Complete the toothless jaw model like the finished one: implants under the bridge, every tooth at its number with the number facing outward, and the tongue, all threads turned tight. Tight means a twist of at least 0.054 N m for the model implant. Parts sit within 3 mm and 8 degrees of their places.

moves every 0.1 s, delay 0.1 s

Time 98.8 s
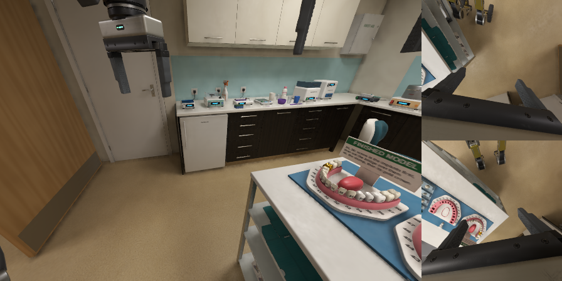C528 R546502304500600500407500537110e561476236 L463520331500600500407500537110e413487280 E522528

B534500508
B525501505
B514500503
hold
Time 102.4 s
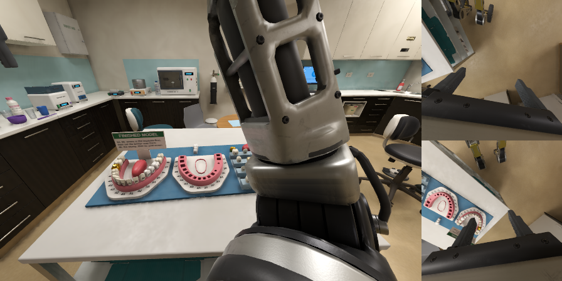C528 R434510292500600500439500420041e503477298 L390520205500600500448500415110e429488149 E442528

R517540546500516500487e522520554
R518541547500517500500e522525551
R519541547500516500500e523525544
R521541547500516500500e524527539
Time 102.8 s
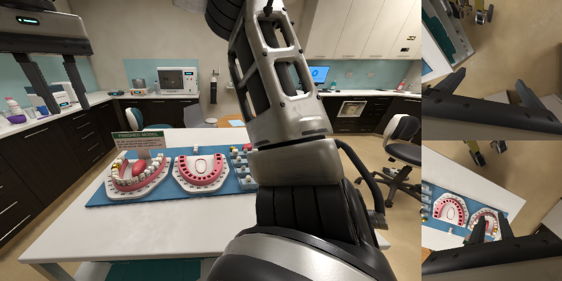C528 R442527313500600500422500438028e512487320 L390520205500600500448500415110e429487149 E442528

R522541546500516500500e525527534
R523541545500516500500e525530532
R525541544500517500500e526531528
R528542543500517500500e528535525
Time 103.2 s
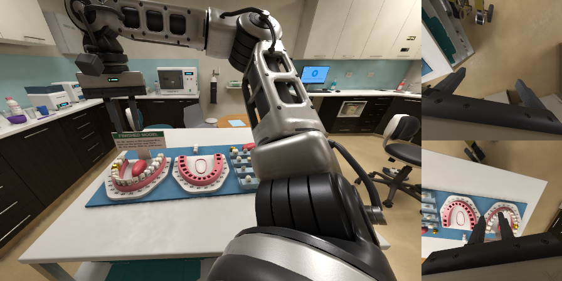C528 R450544330500600500410499456028e521496332 L390520205500600500448500415110e429488149 E442528

R530542541500516499500e529538522
R532541539500516500500e531539518
R535541536500516500500e534540514
R539541532501516500500e536540509
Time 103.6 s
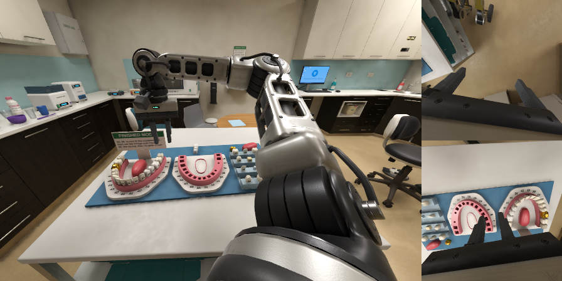C528 R464562348499600499402499480028e534512342 L390520205500600500448500415110e429487149 E442528

R542541528501516499500e536540504
R544540524500516499500e537541499
R546538521500516500500e540539493
R548531517500516500500
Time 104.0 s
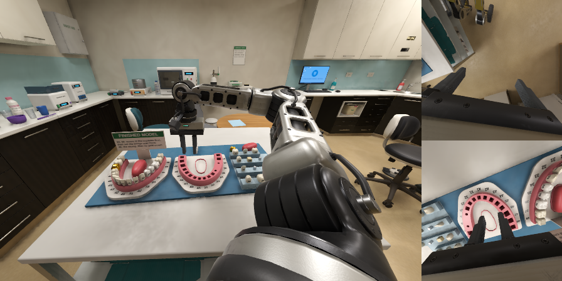C528 R483580360500600500400500505028e550531344 L390520205500600500448500415110e429487149 E442528

R549523514500516500500
R549512511500517500500
R550504509500517499500
R550501507500516499500e527525478
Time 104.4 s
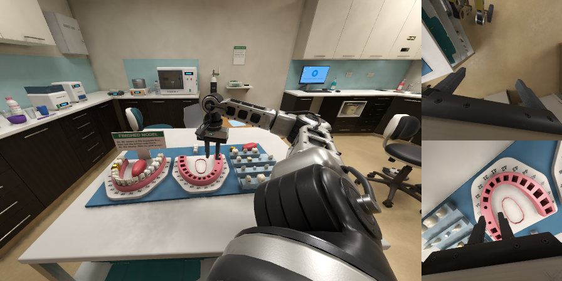C528 R504588366499600500404499529028e567546337 L390520205500600500448500415110e429488149 E442528

R550500506500516500500e527516476
R551500504500516499500e527507475
R551500503500516499500e526501474
R549500503500516500500e525496473
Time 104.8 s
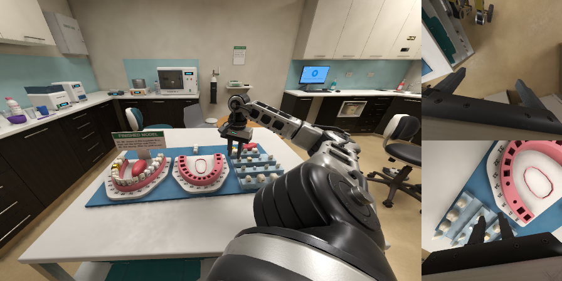C528 R527588369500600500415500552028e579554327 L390520205500600500448500415110e429487149 E442528

R547500502500515500500e522489475
R537501501500512499500e517488480
R525503501500508499500e512489485
R513510501500504500500e507490491
